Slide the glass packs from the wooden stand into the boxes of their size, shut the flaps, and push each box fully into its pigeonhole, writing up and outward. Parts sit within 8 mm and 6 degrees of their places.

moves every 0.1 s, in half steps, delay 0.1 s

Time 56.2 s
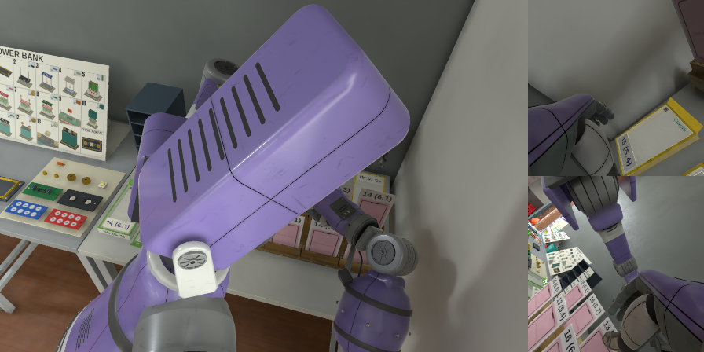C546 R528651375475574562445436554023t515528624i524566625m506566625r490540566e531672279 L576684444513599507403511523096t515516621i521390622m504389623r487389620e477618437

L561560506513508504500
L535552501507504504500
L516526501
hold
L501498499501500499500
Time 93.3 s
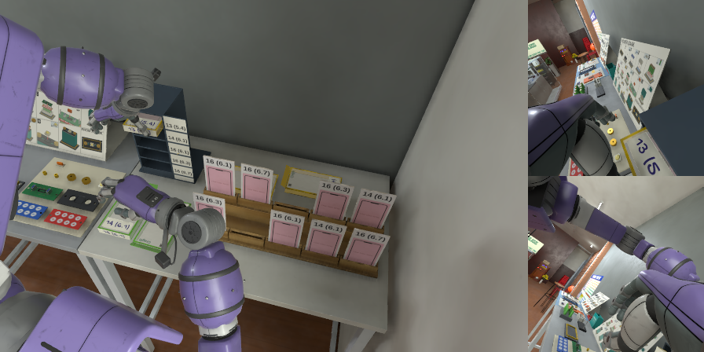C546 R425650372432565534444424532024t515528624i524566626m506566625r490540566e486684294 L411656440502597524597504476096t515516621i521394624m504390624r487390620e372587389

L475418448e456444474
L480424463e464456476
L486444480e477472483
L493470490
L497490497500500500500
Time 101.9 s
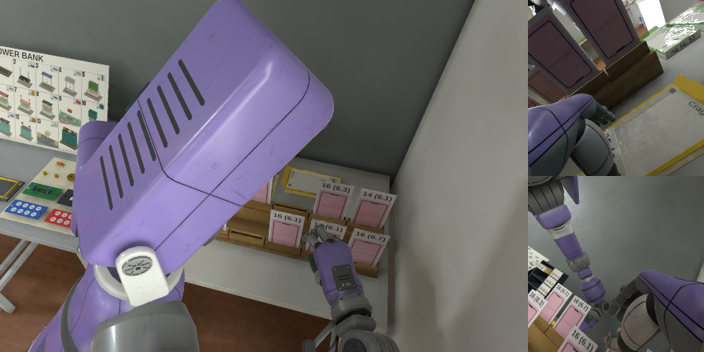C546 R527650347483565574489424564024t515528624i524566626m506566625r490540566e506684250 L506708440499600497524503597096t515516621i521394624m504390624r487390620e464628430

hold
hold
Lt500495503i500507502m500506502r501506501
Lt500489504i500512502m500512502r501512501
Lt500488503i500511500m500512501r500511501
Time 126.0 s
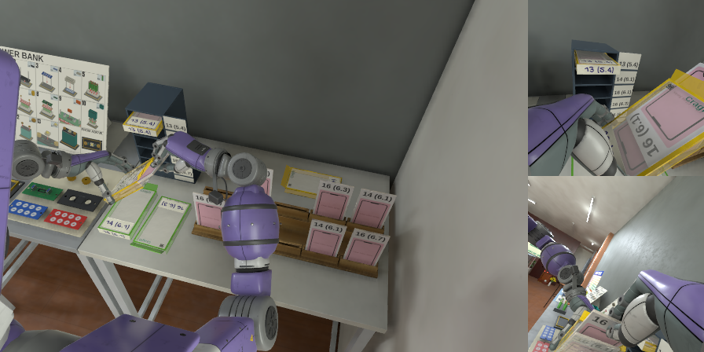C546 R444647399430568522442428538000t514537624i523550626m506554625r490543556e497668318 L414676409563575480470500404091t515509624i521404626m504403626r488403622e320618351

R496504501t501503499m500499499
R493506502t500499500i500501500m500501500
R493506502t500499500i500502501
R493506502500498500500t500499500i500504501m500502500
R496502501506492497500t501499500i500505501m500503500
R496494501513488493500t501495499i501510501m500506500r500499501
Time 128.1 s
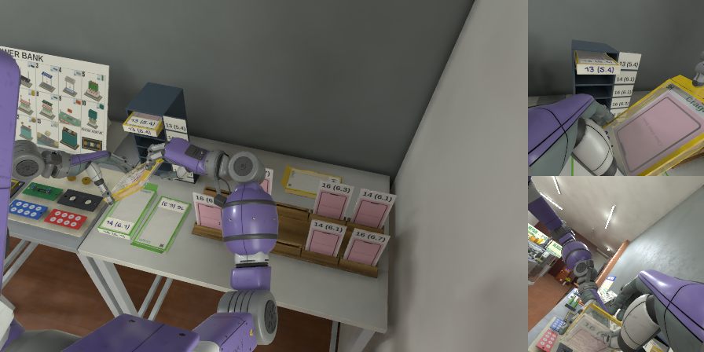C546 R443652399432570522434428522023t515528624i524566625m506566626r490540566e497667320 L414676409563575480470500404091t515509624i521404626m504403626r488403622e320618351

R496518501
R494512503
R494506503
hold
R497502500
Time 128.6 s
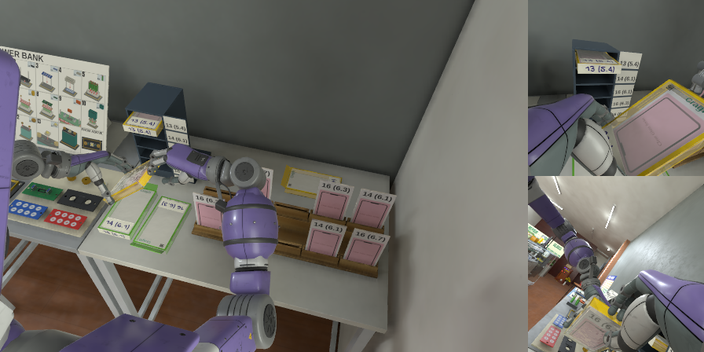C546 R443656399431569522434428522022t515528624i524565625m506566625r490540566e496668318 L414677409563575480471500404091t514509624i521404626m504403626r488403622e320618351

R506492497i500501501
R513482496
R511484497
R504494499
hold
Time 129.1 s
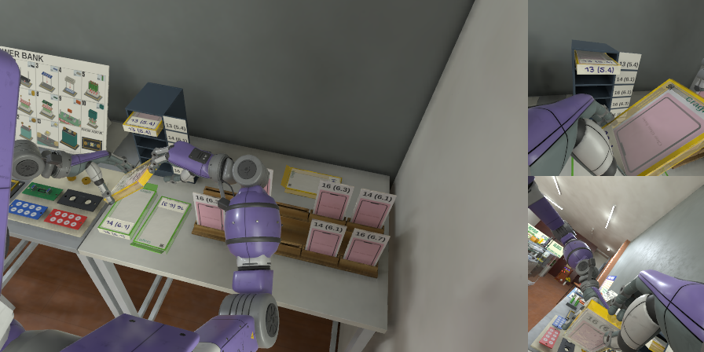C546 R445654398432570522434428523023t515528624i524566626m506566625r490540566e498667319 L414676409563575480470500404091t514509624i521404626m504403626r488403622e320618351

hold
R520480494499502499500 L506508497489492506500e510488510
R537464491497506497500 L511516494478484512500e523484520
R530476495486524492500 L517522491468478519500e533486526
R511500506474544486500 L518530490461472523500t501462503i499524501r500508501e543488533
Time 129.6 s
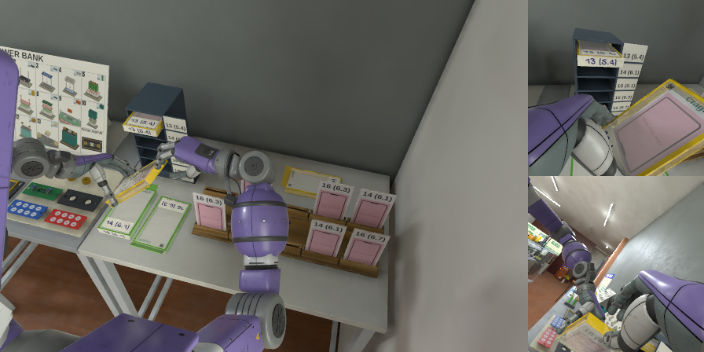C546 R449649397433571523434429525023t515528624i524566626m506566625r490540566e501665318 L415678408561576478476491403091t514509624i521404626m504403626r488403622e323616353

R500512511472552483500 L515532490458468526500e549486536
R499512513470552482500 L515528490458464529500
R503516511470554482500 L514526489459462530500
R509516508472554483500 L511520491466460532500
R516518504470556482500 L506514491471456536500
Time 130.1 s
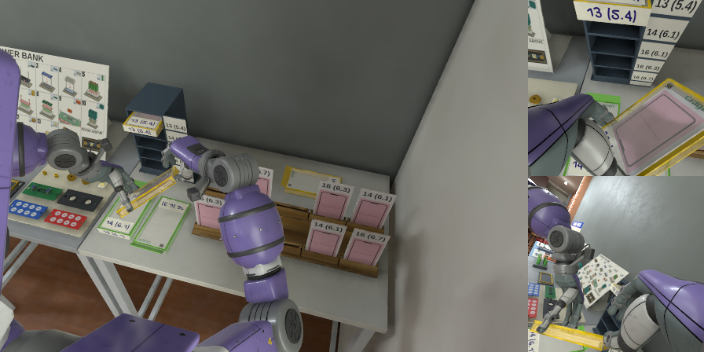C546 R452653400460588527450455574023t515528624i524566626m506566625r490540566e507664314 L420687404550579464518450416090t516509624i520404626m504404626r487404622e336613362

R523518503472556483500 L501508493478456537500e571474527
R533520498472556483500 L499498496486454540500
R540524494470556482500 L494490497492452543500
R544524492472556483500 L493482499499454541500
R545528491472554483500 L493474499505454541500
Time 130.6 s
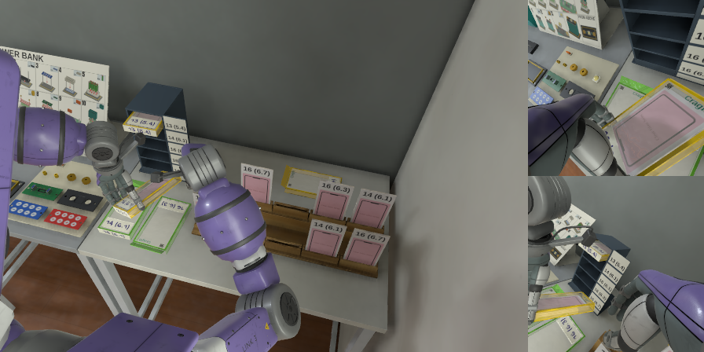C546 R461659399487598515493484598023t515528624i524566626m506566625r490540566e506661319 L418687403534589471569455444090t516509624i520404626m504404626r487404622e355607369

R541542490476546485500 L490468499510454541500
R532554493481536488500 L490464502516456541500
R518558496489520492500 L493462510516456541500e579480499
R507550498 L497466520516460538500t498462503i500524501r501507501e585490496
R501532499 L505480538513474527500
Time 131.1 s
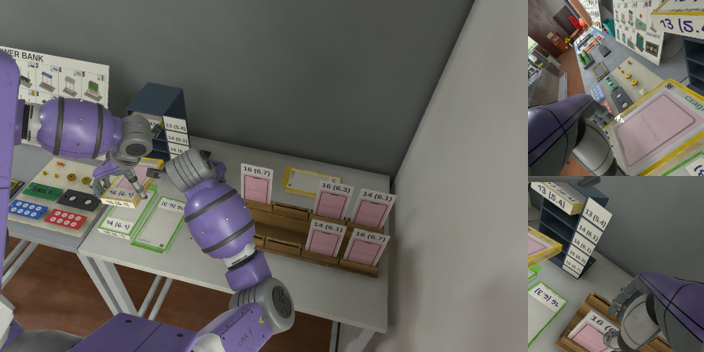C546 R470672397500600500524500597023t515528624i524566626m506566625r490540566e503661321 L415678405506599492597492478090t516509624i520404626m504404626r487404622e374601370

R500510500500500500500 L513496552504488513500
L512500548501496504500
L510500535501500501500
L512500522
L511502511
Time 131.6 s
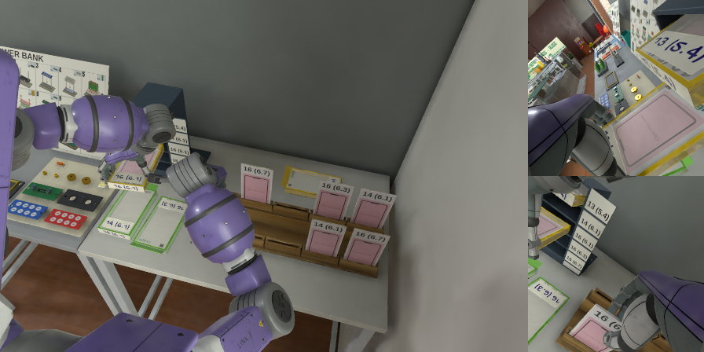C546 R470674397500600500524500597023t515528624i524566626m506566625r490540566e503662319 L417677417497600495599502487090t515509624i521404626m504404626r488403622e389605369

L506500511501504499500
L500500517501506499500
L495502526503508500500
L493504533506510500500
L496506538510510498500
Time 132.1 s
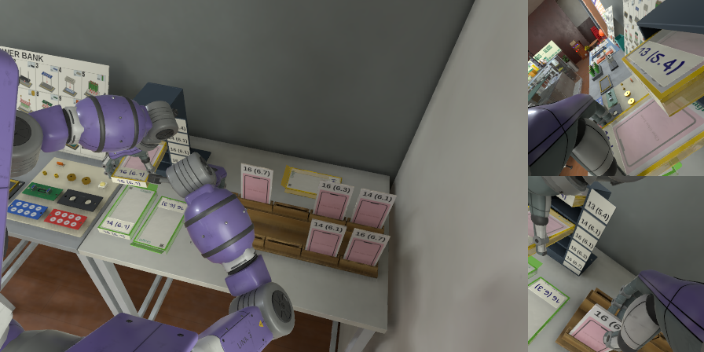C546 R470674397500600500524500597023t515528624i524566626m506566625r490540566e503662319 L418677422497600497598502482090t515509624i521404626m504404626r488403622e392608369

L501510542514508497500
L505512544516506496500
L509512542516504496500e514530497
L509510539514502497500e517536497
L506510531513500498500
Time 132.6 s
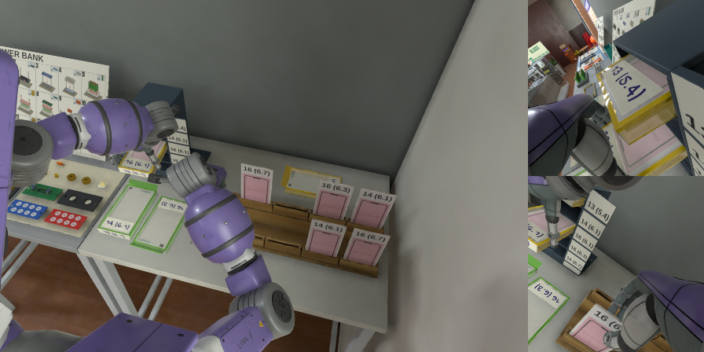C546 R470674397500600500524500597023t515528624i524566626m506566625r490540566e503662319 L419680434500600509597502477090t515509624i521404626m504404626r488403622e395613368

L506506517510500498500
hold
hold
L499500501
hold
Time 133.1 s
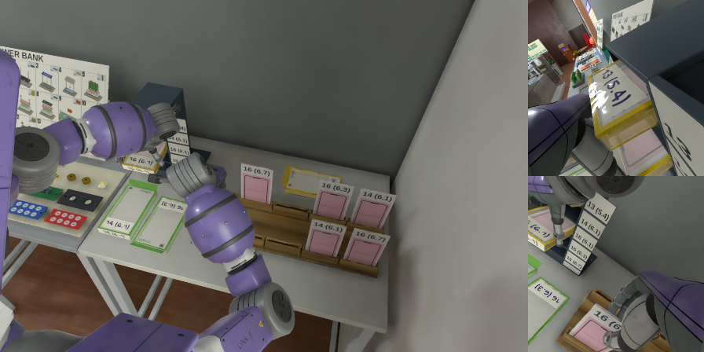C546 R470674397500600500524500597023t515528624i524566626m506566625r490540566e503662319 L420681437501599514597502477090t515509624i521404626m504404626r488403622e397616368

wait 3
Lt499481503i500512501m500507500r500503500
Lt501500500i500501500m500501500r500500501
Lt500501500i500499500m500499500r500499500
Lt500501499i500498500m500498500r500498500
Lt500500499m500497500r500497500
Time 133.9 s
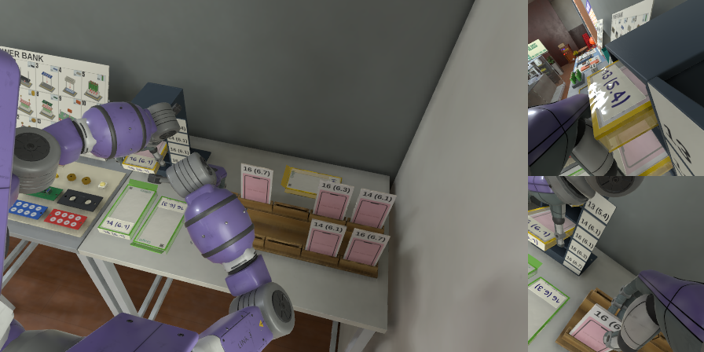C546 R470674397500600500524500597023t515528624i524566626m506566625r490540566e503663319 L419681437501599514597502477095t516513623i521403626m504403626r488403623e397616368

Lt500502498i500499500m500497500r500497500
Lt500506497i500490497m500490498r500490498
Lm500490498r500490497
Lt500502499
Lt500499501i500497499m500497499
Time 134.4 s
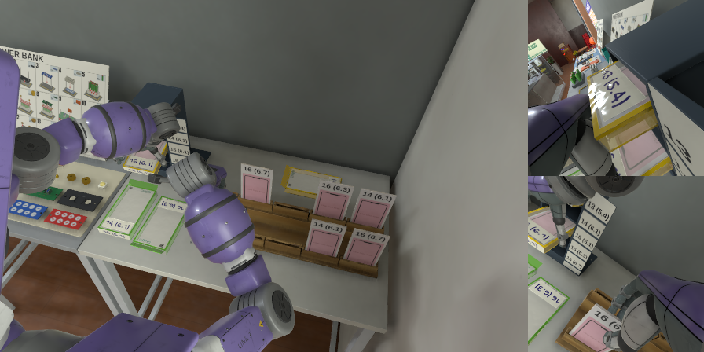C546 R470674397500600500524500597023t515528624i524566626m506566625r490540566e503663319 L419681437501599514597502477096t515517620i521393623m504393625r487392621e397616368

L498502490m500499499
L495506473504500499500
L491508461508500500500
L488510455508500500500
L490508456508500497500
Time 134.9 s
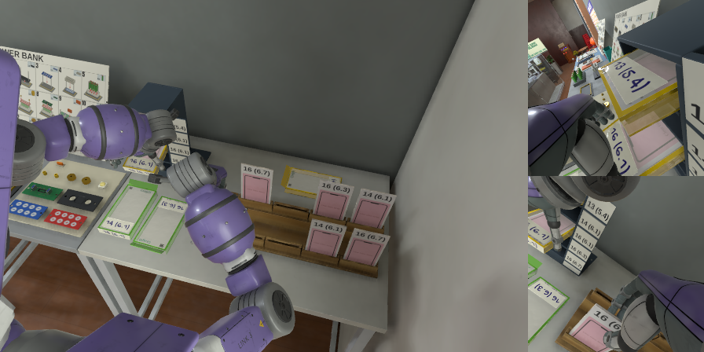C546 R470674397500600500524500597023t515528624i524566626m506566625r490540566e503663319 L419682432501598518597503477096t515516621i521390622m504390623r487390620e390613370

L492508456508502497500e452496506
L481506468506502500500
L463506492
L456502513
L462502525
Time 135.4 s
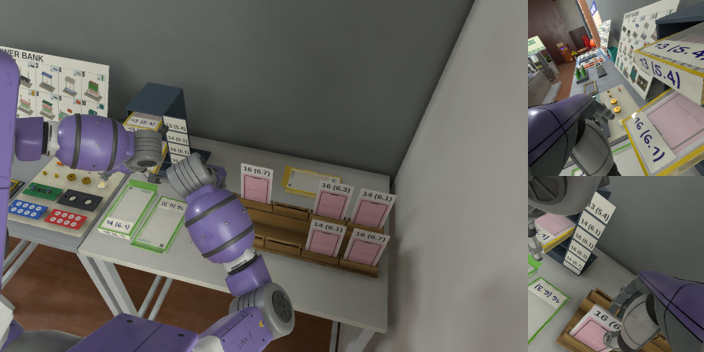C546 R470674397500600500524500597023t515528624i524566626m506566625r490540566e503662319 L413684424502597525597504476096t515516621i521390622m504390623r487390620e377611371

L478492529504500499500
L493478533511500497500
L506474534516500496500
L509484531516500496500
L509492531516500496500
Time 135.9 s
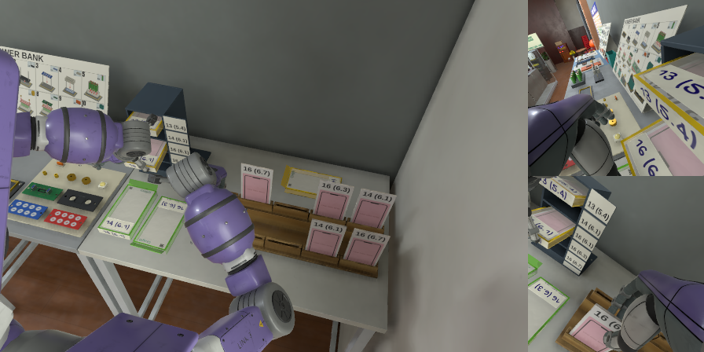C546 R470674397500600500524500597023t515528624i524566626m506566625r490540566e503662319 L408680432504595531597503476096t515516621i521390622m504390623r487390620e374610371

L509498534516500496500
L509500531514500497500e517504500
L506500525e518502498
L504500516
L500502506
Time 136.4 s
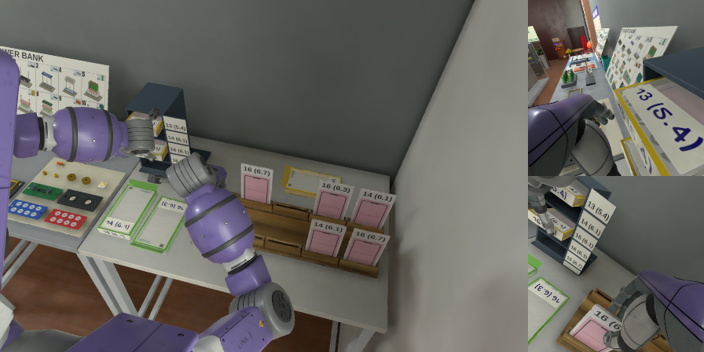C546 R470674397500600500524500597023t515528624i524566626m506566625r490540566e503662319 L411679441507591542597503477096t515516621i521390622m504390623r487390620e378611371

L497496489496500501500
L494484466486502503500
L505478452476512505500
L528478449469530503500
L546480453465544502500
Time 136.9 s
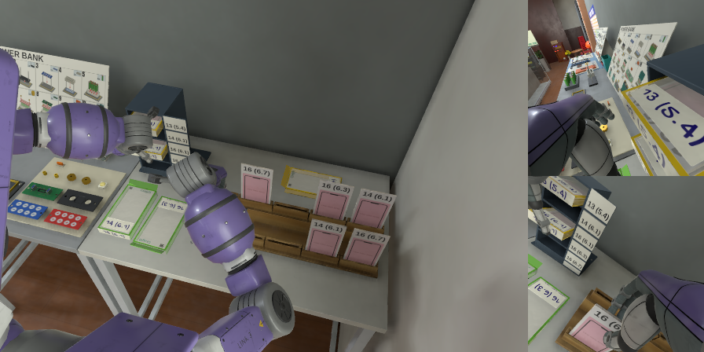C546 R470674397500600500524500597023t515528624i524566626m506566625r490540566e503662319 L411677435507594532596503472096t515516621i521390622m504390623r487390620e375608371

L557484461463552500500e506478500
L560488467463554500500e513484498
L562490468465554499500e517492500
L558490470466554498500
L546490470469554498500
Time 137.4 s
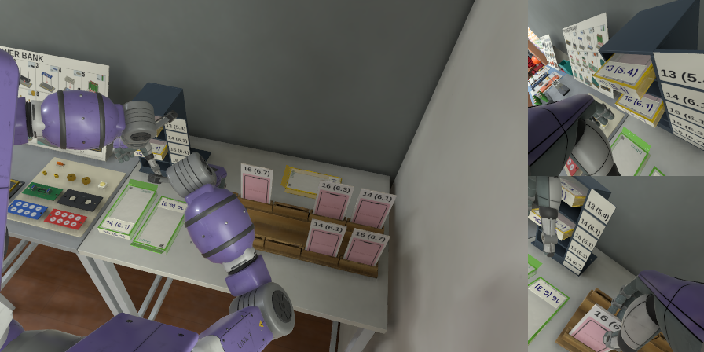C546 R470674397500600500524500597023t515528624i524566626m506566625r490540566e503662319 L427673422512599494572487432096t515516621i521390622m504390623r487390620e376603371

L536488471470556496500
L525492471473558493500
L512492473477560492500
L500494472479560490500e469502500
L486494475481560488500e456502499
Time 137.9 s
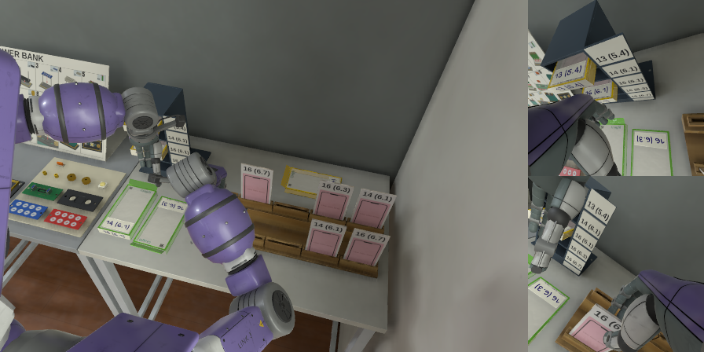C546 R470674397500600500524500597023t515528624i524566626m506566625r490540566e503663319 L435670413504593464527464411096t515516621i521390622m504390623r487390620e375604371

L474492478484560485500e443508498
L464496479486558483500e439514497
L457498481488558480500
L462500485493558479500
L470508488495560479500
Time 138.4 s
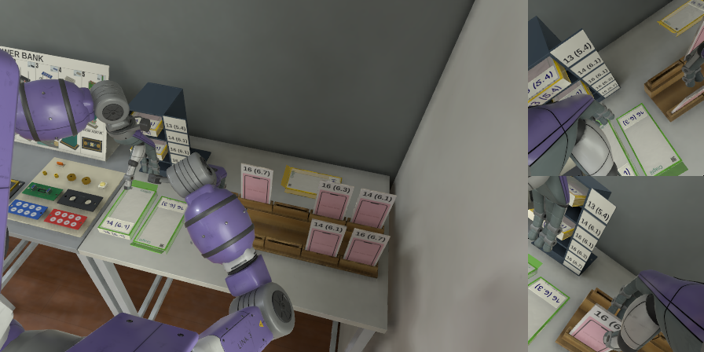C546 R470674397500600500524500597023t515528624i524566626m506566625r490540566e503662319 L427668406492587452470452418096t515516621i521390622m504390623r487390620e359607370

L481514490500562480500
L493520493504560482500
L503526497507558479500e493528499
L513532501511558477500e500530500
L520538505514556477500e510536501
